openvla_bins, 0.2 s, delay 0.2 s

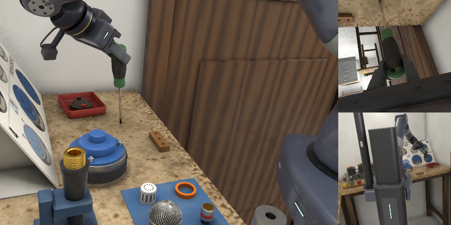R -114 -129 747, 45 35 82, -75 -36 56, 33. Camera 392, 11 -90 -42

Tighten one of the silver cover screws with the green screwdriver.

126 131 127 116 122 137 64
